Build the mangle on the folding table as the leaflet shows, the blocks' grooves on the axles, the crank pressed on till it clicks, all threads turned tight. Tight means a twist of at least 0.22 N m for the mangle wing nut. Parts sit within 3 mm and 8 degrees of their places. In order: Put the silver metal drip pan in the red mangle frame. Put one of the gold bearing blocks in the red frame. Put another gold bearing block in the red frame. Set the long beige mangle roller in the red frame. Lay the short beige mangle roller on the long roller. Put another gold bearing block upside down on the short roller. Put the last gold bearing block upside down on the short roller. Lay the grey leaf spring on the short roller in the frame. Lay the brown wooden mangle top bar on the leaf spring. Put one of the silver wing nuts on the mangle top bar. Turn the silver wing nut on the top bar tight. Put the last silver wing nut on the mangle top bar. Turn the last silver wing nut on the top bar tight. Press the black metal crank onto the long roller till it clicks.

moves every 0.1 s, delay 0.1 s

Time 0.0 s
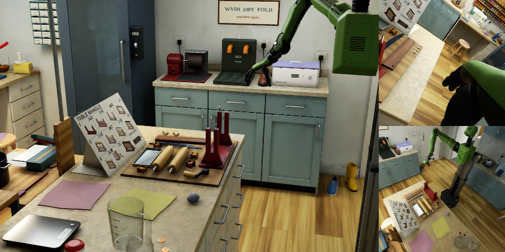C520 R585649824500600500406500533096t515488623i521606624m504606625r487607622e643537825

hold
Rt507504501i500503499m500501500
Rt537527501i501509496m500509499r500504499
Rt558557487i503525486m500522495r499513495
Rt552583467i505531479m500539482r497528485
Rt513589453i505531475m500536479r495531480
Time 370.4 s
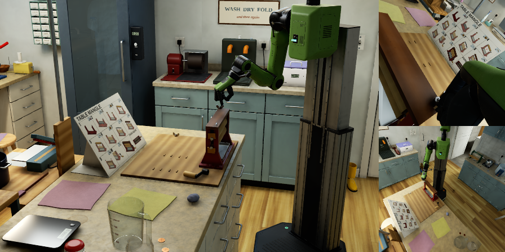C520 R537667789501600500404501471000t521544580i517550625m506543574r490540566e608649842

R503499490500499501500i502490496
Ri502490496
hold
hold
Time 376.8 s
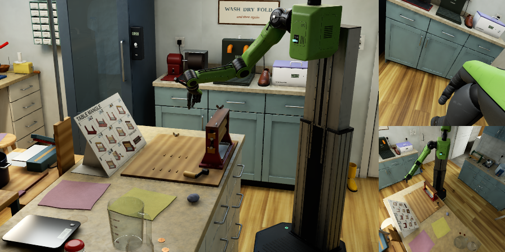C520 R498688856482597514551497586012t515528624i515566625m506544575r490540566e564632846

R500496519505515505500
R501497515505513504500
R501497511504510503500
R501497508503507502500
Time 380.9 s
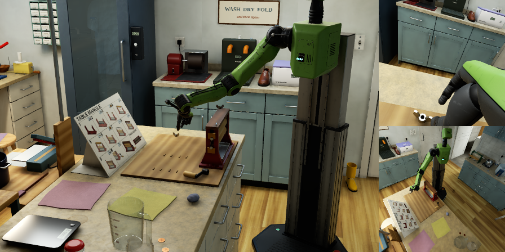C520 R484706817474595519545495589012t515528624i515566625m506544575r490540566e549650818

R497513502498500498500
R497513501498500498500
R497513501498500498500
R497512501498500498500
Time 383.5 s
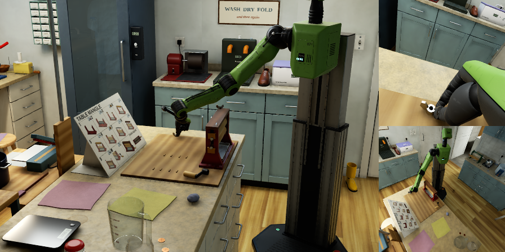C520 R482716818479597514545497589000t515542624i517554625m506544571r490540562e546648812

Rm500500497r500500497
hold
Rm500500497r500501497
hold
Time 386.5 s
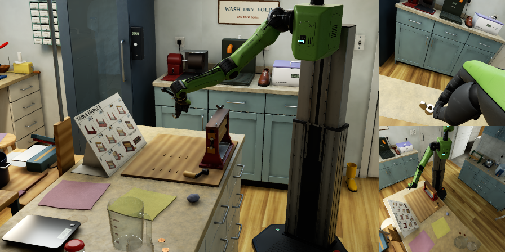C520 R482690818479596517546495589000t516542624i518554626m506545563r490543555e546628814

R499499500
hold
B500500501
B500500509
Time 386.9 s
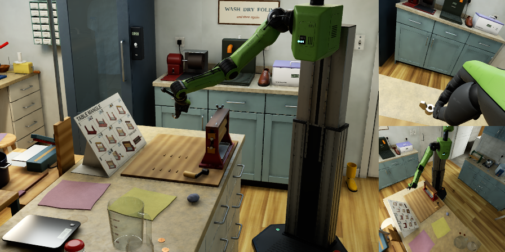C520 R481690818479596517546495589000t516542624i518554626m506545563r490543555e546628814

B500500522
R500499498 B500500538
B500500551
B500500562
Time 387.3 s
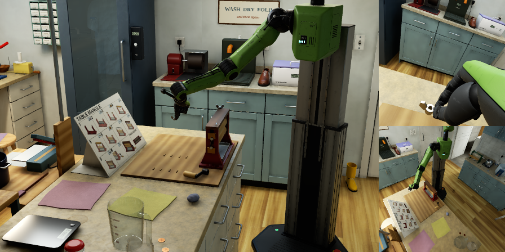C520 R480690805477596515539495592000t517542624i518554626m506545563r490543555e544628804

B500500569
R501499499 B500500574
B500500575
B500500574
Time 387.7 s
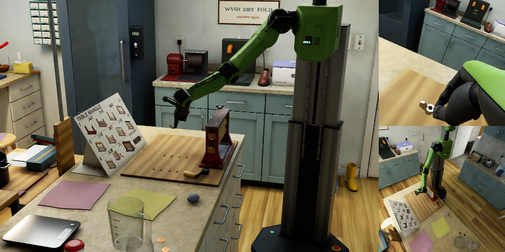C520 R481690770475596510519495598000t517542624i518554626m506545563r490543555e544628781

R501500500 B500500569
B500500562
R500500501 B500500551
B500500538
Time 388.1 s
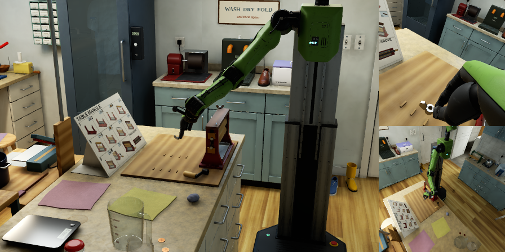C520 R489690738473596505500495600000t517542624i518554626m506545563r490543555e548628763

R499500501 B500500524
R499500501
R499500501
hold
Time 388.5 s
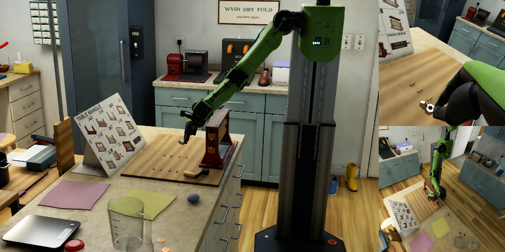C520 R492690728473596503494495600000t517542624i518554626m506545563r490543555e549628758

hold
hold
R500499499
R498495498499496501500
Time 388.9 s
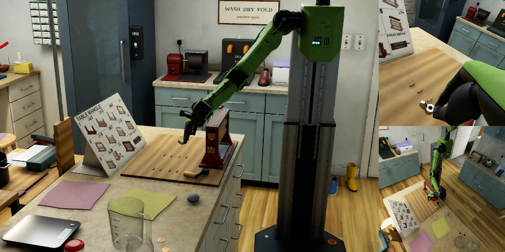C520 R492690729473596503494495600000t517542624i518554626m506545563r490543555e549628758

R496489497499492502500
R496484496498489503500
R499482493498486503500
R505482492498484503500
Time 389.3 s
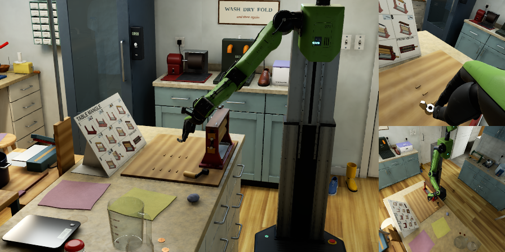C520 R490685727470595498482496598000t517542624i518554626m506545563r490543555e548629765

R510482492499483503500
R514482493499482502500
R516482493499482502500
R518481494499483502500
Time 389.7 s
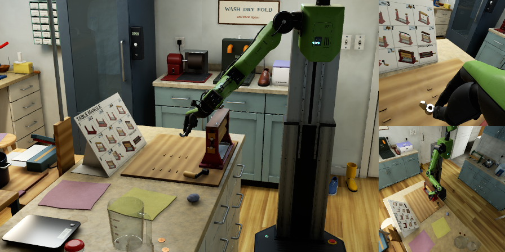C520 R495677723468594488457497590000t517542624i518554626m506545563r490543555e547630776

R520480495499483502500
R523480495500483502500
R524479495500483502500
R525477496500483502500
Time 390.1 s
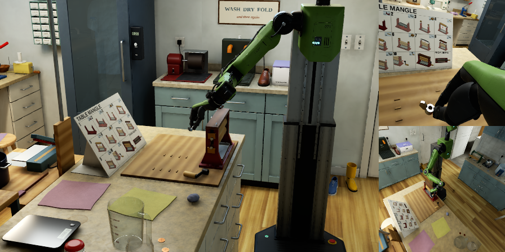C520 R503669721470593479436496577000t517542624i518554626m506545563r490543555e546629785

R528478499501483501500
R530482503502483501500
R531487507503483500500
R530495511505486498500
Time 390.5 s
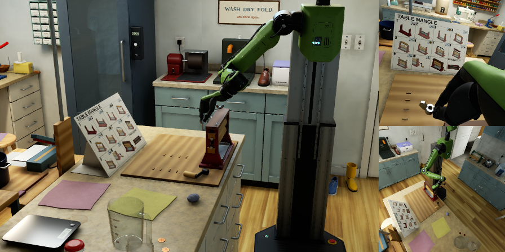C520 R515660721474593474419494558000t517542624i518554626m506545563r490543555e544627793

R527500513506489497500
R521504512505492497500t505515494
R514505510504495498500
R508504506
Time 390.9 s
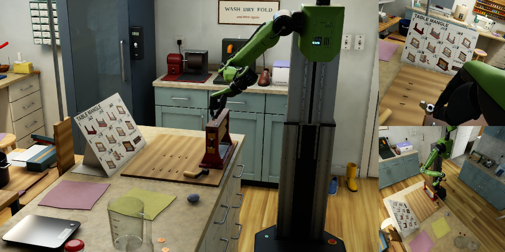C520 R526660726481595477411493545000t517541624i518554626m506545563r490543555e546627798

R503501502501499499500
hold
hold
R500501500501498500500
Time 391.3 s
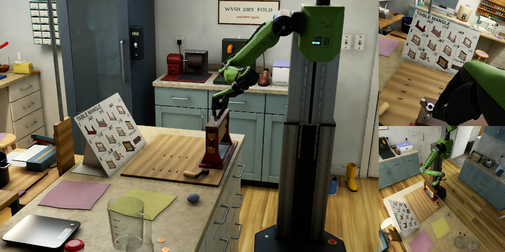C520 R527661727482596478410493543000t518541624i518554626m506545563r490543555e546627799

R501502501501495500500
R501503502501493501500
R500503501501493501500
R500503501501494501500
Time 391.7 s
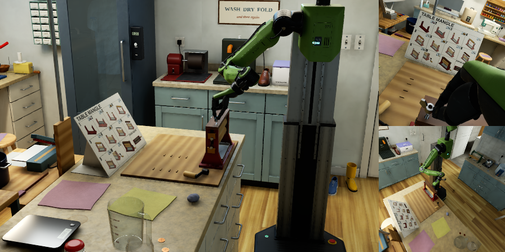C520 R527662728483596478407491536000t518541624i518554626m506545563r490543555e545625802

R500502500501495500500
R501501500
R501500500500499500500
hold
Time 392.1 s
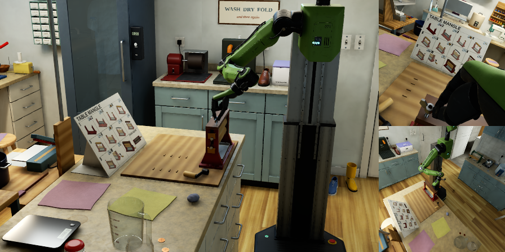C520 R527663728483596479405491531000t518541624i518554626m506545563r490543555e545624803

hold
R500502500500498500500
R500503500500497500500
R499503501
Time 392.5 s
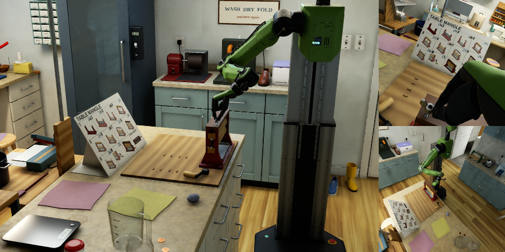C520 R527663728484596478405491529000t518541624i518554626m506545563r490543555e544623804

R499502501500499500500
hold
R500501500t502515494
R500501500
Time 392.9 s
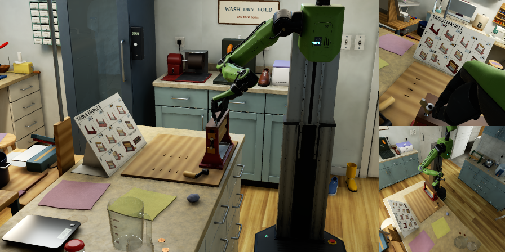C520 R527664728484596478404491528000t518541624i518554626m506545563r490543555e544623804

R500501500500499500500
hold
R501500500500499500500
R501500500500499500500
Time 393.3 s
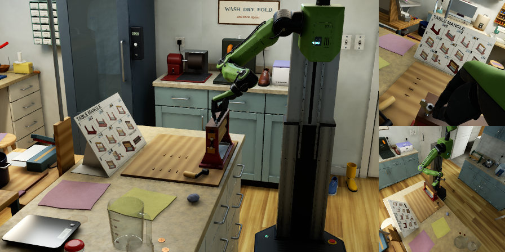C520 R527664728484596478404491527000t517541624i518554626m506545563r490543555e544623805

R501501500
R500501500
R500502500
R500502500500499500500
